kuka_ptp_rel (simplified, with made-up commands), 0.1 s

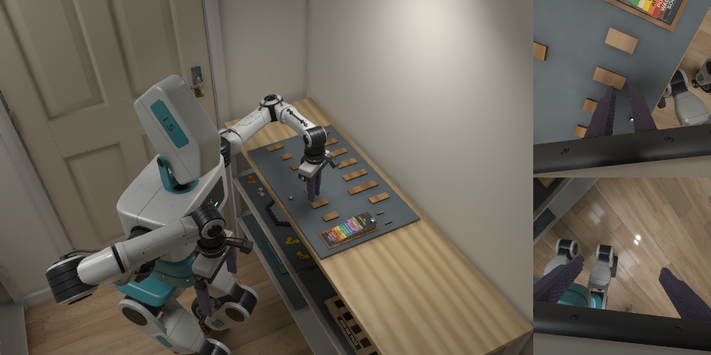R joints -10 134 46 119 -38 91 -128, 297 -224 249, 0 0 -100, 0 -100 0, 128. L joints 86 79 -72 122 96 -102 32, 355 354 76, 1 0 -100, -21 -98 0, 23. Torso joints 243. Base. Camera 726 -838 1308, -31 67 -68, 92 39 -3

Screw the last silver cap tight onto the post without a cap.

L: PTP_REL {A1 -0.41, A2 2.86, A3 0.53, A4 2.91, A5 0.78, A6 0.63, A7 10.14}
